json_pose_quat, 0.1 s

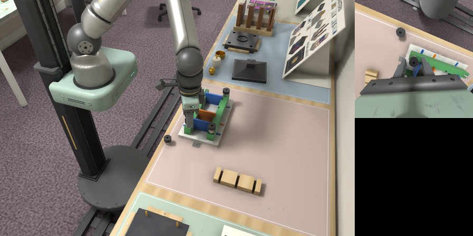R 463 -113 77, 0 0 -100, -41 91 0, 40. Camera 661 -758 754, -25 66 -71, 94 33 -2
{"arm": {"position": [0.463, -0.113, 0.077], "rotation": [0.001, 0.210, -0.978, 0.000], "gripper": 0.040}}

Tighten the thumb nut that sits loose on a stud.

{"arm": {"rotation": [0.001, 0.209, -0.978, -0.001]}}
